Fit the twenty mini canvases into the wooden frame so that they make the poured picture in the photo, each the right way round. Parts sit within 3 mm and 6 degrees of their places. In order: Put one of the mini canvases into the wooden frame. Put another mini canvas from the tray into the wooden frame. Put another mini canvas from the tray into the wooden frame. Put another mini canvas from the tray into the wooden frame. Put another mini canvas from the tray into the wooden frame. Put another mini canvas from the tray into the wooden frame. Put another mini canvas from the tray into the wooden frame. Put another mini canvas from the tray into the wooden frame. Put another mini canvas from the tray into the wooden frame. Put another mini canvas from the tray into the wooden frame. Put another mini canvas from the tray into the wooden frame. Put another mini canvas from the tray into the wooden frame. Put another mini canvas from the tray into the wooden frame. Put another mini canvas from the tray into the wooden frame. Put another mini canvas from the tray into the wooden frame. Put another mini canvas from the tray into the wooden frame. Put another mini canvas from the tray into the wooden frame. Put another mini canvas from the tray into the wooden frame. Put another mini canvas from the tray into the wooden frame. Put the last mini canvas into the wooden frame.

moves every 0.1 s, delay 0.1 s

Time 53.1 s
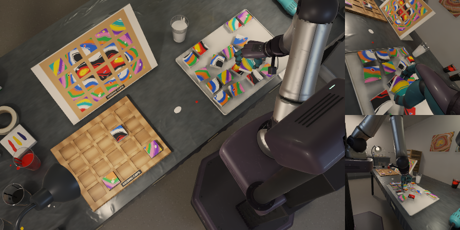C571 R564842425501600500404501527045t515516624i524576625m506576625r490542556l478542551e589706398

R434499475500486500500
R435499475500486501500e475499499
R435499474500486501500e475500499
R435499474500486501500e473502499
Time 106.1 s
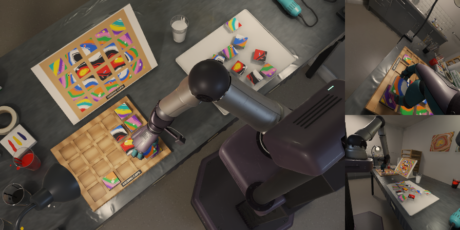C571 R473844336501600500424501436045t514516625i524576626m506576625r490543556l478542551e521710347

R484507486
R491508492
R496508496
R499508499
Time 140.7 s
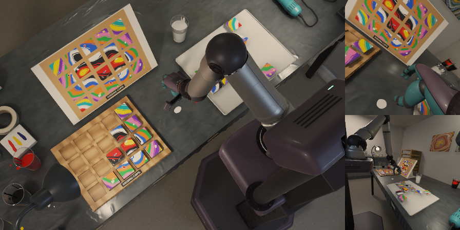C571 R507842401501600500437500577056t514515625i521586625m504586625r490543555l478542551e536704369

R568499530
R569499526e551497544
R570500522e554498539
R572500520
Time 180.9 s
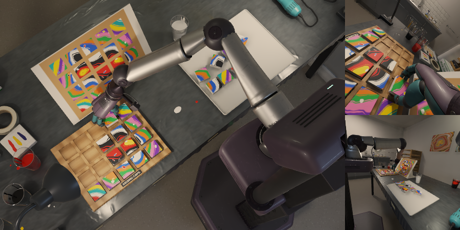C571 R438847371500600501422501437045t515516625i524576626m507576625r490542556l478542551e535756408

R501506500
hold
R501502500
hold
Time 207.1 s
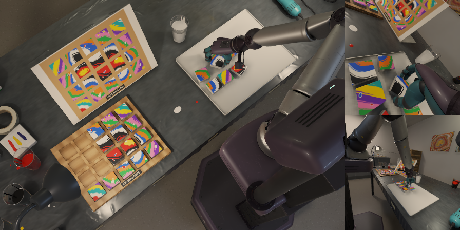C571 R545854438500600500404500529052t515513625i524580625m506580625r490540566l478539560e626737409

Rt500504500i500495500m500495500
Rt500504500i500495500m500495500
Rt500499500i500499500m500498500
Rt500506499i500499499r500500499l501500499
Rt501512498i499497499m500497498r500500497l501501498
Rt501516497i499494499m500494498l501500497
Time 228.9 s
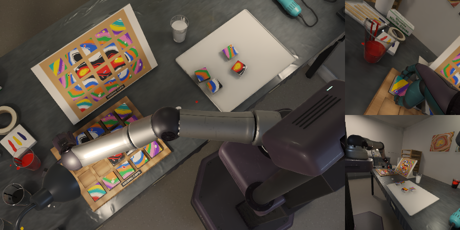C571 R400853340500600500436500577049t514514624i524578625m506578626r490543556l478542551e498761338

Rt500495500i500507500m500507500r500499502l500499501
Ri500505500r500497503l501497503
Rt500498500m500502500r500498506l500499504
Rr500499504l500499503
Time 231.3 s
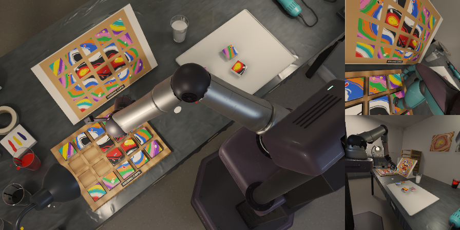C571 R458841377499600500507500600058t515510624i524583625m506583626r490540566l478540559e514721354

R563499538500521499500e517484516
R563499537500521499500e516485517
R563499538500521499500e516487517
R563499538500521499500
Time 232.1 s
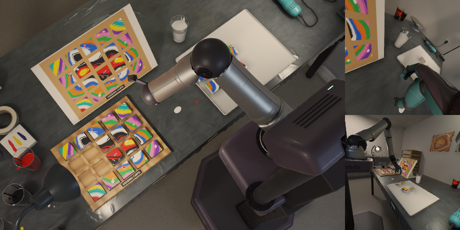C571 R499841403500600500553501585058t515510624i524583625m506583626r490540566l478540559e526711367

R560501536500521500500
R556502534500521500500
R550503530500521500500
R544504526500521500500
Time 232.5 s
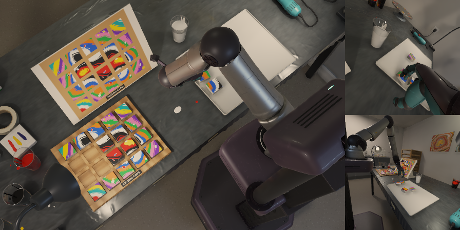C571 R517842415499600499572501570058t515510624i524583625m506583626r490540566l478540559e531711374

R537505521500521499500
R529506517500521499500
R521507512500519500500
R514507508500515500500
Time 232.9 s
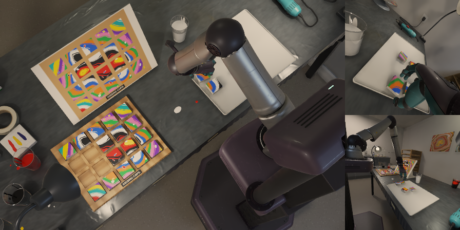C571 R528844422500600499586500551058t515510624i524583625m506583626r490540566l478540559e534713381

R508505504500510500500
R504503501
hold
R502500500500501500500
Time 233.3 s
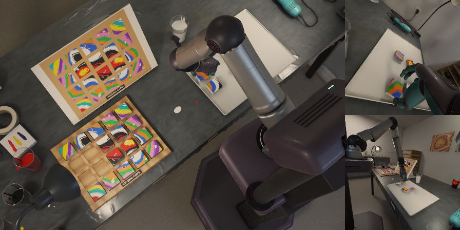C571 R529846423500600499590500543058t515510624i524583625m506583626r490540566l478540559e534715384

hold
hold
R501506500e494505499
R500512499
R500516499
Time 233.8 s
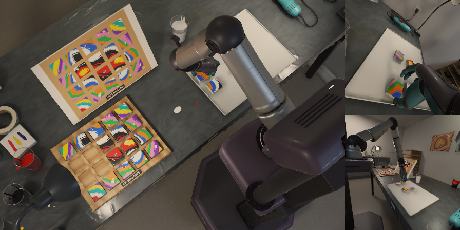C571 R529848423500600499591500542058t515510624i524583625m506583626r490540566l478540559e533716384

R500515500
R501513500
R501510500
R501507499
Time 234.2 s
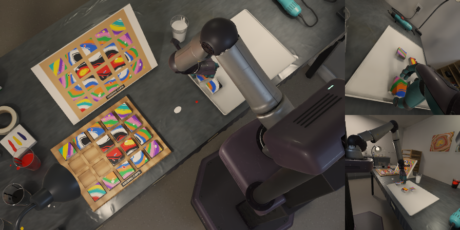C571 R529853423500600499591500542058t515510624i524583625m506583626r490540566l478540559e530720385

R501504500
R501502500
hold
hold
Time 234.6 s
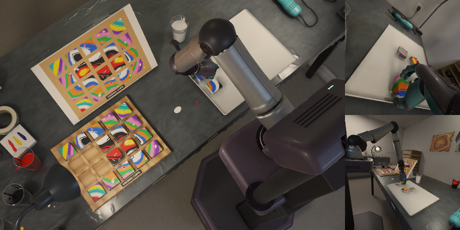C571 R529854423500600499591500542058t515510624i524583625m506583626r490540566l478540559e530721385

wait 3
R501500499
hold
hold
Rt500505500i500495500m500495500
hold
Ri500495500m500495500
Rt500504500i500495500m500494500
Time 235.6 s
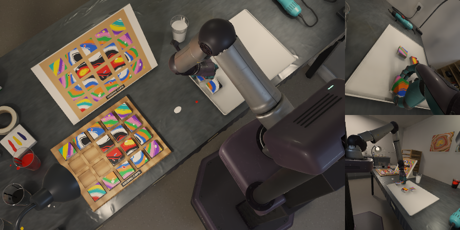C571 R529854423500600499591500542050t515514624i524579625m506579626r490540566l478540559e530721385

Rt500504500i500495500m500494500
Rt500499500i500495500m500499500
Rt501505500i500499500m500498499r500500499
Rt501511498i499497499m500496498r500500497l501500498
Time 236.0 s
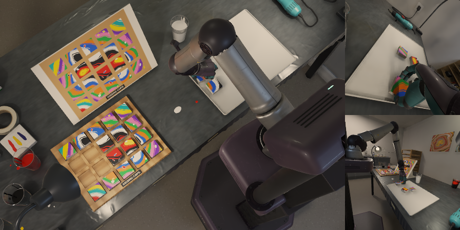C571 R529854423500600499591500542048t515513625i524576626m506576626r490540566l478540559e530721385

Rt501517498i499495499m500494498
Ri499494499r500500497l501500497
R501496500t501515498i499492499m500492498r500500497
R501490500r500500497l500500498
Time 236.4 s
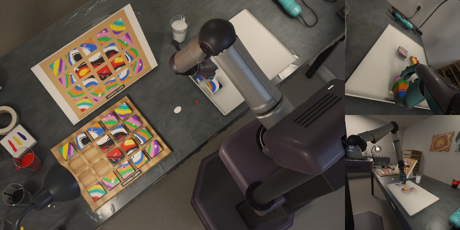C571 R529854423500600499591500542045t515516624i524576625m506576625r490540563l479540557e530721385

R500481499500496500500r500500497l500500498
R499473497500490500500
R491471490500480500500r500500497l500501498
R480476479500471500500
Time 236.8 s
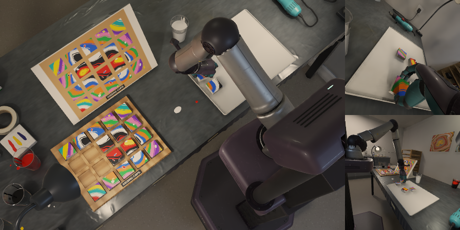C571 R528847422500600499586500551045t515516624i523576625m506576625r490540560l479540554e533714382

R467483467500465500500r500501498l500501498e493480463
R458489458500462500500
R453493453500462501500
R452496451500462501500t500515498i500492499r499501499l500501498
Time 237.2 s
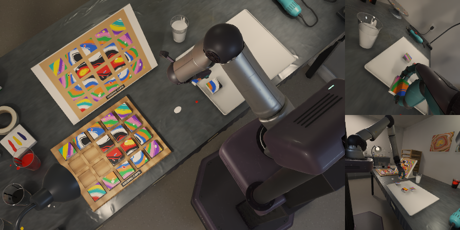C571 R518842412501600499562500578045t515516624i523576625m506576625r491540558l478541552e531708369

R451498450500461501500
R451499450500461500500
R450499450500461500500r500502499e489499468
R451499450500461500500
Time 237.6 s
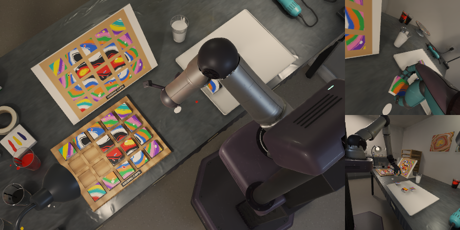C571 R499842393501600499517500599045t514516624i524576625m507576625r490541557l478542551e527707359

R451499451500461501500
R451499451500461501500
R451499451500462501500
R451500450500461501500
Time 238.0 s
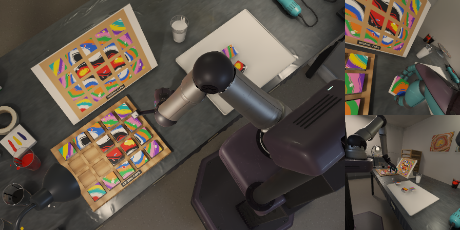C571 R485842378501600500477500597045t514516624i524576625m507576625r490543556l478542551e525707351

R451499451500461501500
R451499451500461501500
R451499450500461500500t502515498
R451499451500461500500
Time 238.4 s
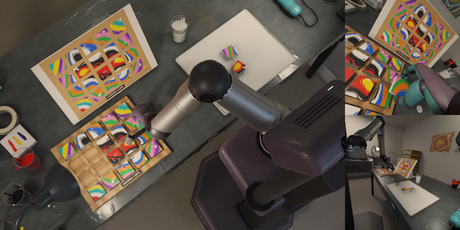C571 R466842360501600500433500574045t514516624i524576625m507576625r490543556l478542551e522709347

R450499451500461500500
R450499451499462501500e488512492
R450499451499462501500
R451499451499461501500
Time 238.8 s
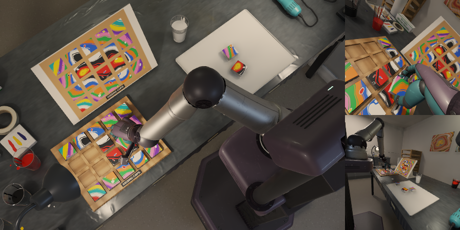C571 R449842343501600500407501538045t515516624i524576625m507576625r490543556l478542551e518713344

R452500452500461501500
R453500454500461501500
R456501458500461501500
R460502462499461500500
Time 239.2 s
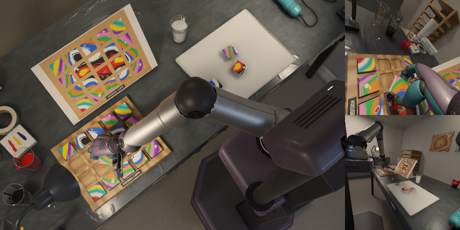C571 R436842329501600501400501499045t515516624i524576625m507576625r490543556l478542551e513719338

R466503468499461500500
R472504473499461501500e482532506
R479506481499465501500e484531509
R485507486499472501500e486528509
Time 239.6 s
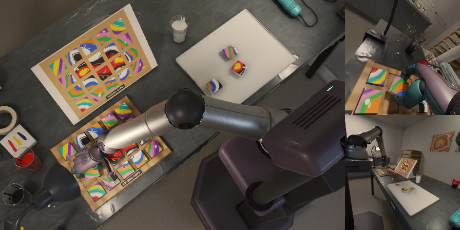C571 R424844317501600501413501451045t515516624i524576625m507576625r490543556l478542551e508729337

R491508492499481501500
R496508496
R499508499500496500500
R501506499500499500500
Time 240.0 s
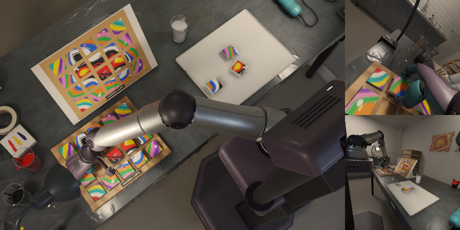C571 R421847315500600500422500437045t515516624i524576625m507576625r490543556l478542551e505735340

hold
hold
hold
hold
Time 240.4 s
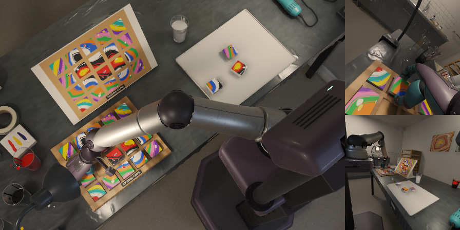C571 R421848315500600500423500437045t515516624i524576625m507576625r490543556l478542551e504736340

R501503500
R501507499
R501510499
R501509500
R501507500
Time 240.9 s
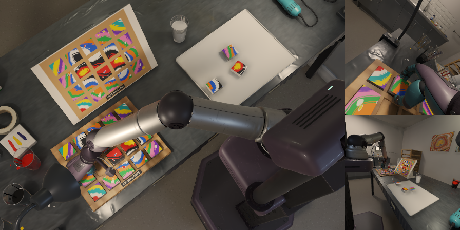C571 R421851314500600500422500437045t515516624i524576625m507576625r490543556l478542551e504738340

R502505500
hold
hold
R501499500
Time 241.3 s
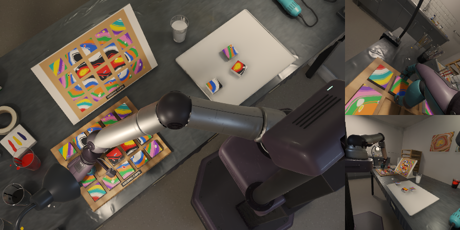C571 R421853314500600500422500437045t515516624i524576625m507576625r490543556l478542551e503739341

R501499500
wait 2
R501499500t501508499i499496499m500496499
R501500501t499500500i500499500m500499500
Rt500498500i500502500m500502500
Rt500496500i500504500m500505500
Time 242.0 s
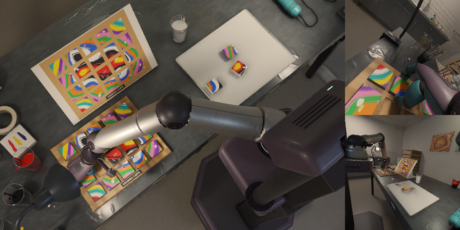C571 R421853315500600500423500437048t515514625i524576625m507576625r490543556l478542551e503739341

Rt500495500i500507500m500507500r500499502l500499501
Ri500507500m500507500r500497503l501498505
Rt500499500i500506500m500506500r500498506l500499504
Ri499504500r500499504l501498504
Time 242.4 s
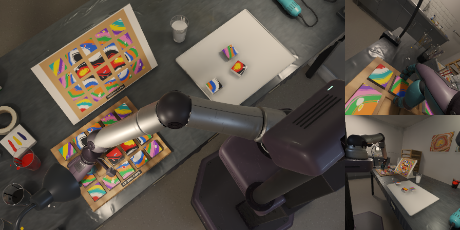C571 R421853315500600500422500437059t514509625i524584625m507583625r490540559l478540554e503739341

Rm499503500r500500503l500499504
Ri500499500r500500502l501499504
R501496499m499501501r500500502
R501489499i500498500m500500501r500500502
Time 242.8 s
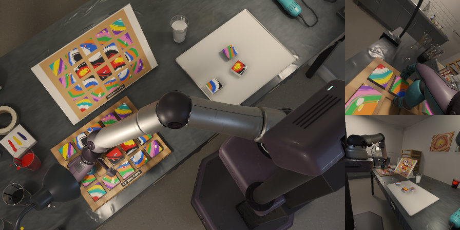C571 R421853315500600500422500437060t515510624i524585625m506586625r490540563l479539558e503739341

R503481501500504500500i500498500m500499501r500500502l500500501
R506473504500510500500i500499500m501498500r500500502
R515473510500519500500m500498500r500500502
R527478520500527500500
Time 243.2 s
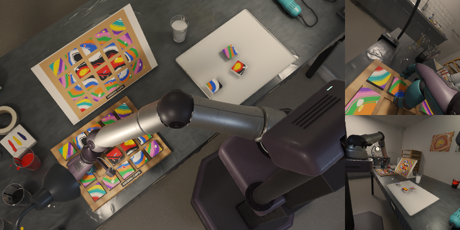C571 R422847315500600500419500442058t515510624i524583625m506585626r490540565l479539559e506732340

R541486530500532500500
R551492539500535500500
R557496543500536500500
R560498544501536499500
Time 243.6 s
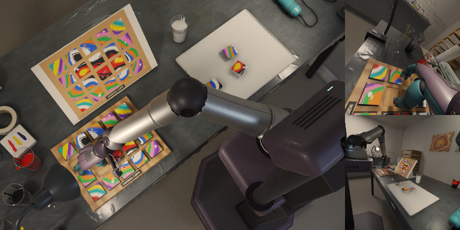C571 R434842326500600499403500475058t515510624i524583625m506584626r490540566l479539559e514720352

R560498544501536499500e525487548
R559498543501536500500e523488534
R559499543501536500500e521488525
R559500544500536500500
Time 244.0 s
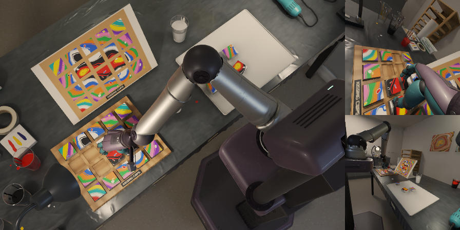C571 R453841341500600500401500517058t515510624i524583625m506584626r490540566l479539559e523715367

R559500544500536499500
R559500544500537499500
R559500544501537499500
R558500545501537500500
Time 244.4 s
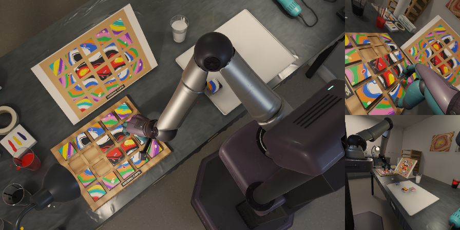C571 R475841357500600499420500560058t515510624i524583625m506584626r490540566l479539559e528711371

R558500545500537500500
R558500545500537500500e515494512
R559501545500537499500e516495513
R559500545500537499500e517495514
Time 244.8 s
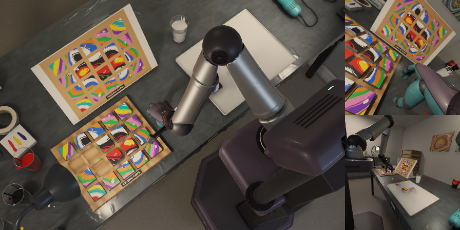C571 R491841371499600499447500585058t515510624i524583625m506584626r490540566l479539559e534709375

R559500545500537499500
R558500544500536499500
R558501544501536499500
R559501544501536499500
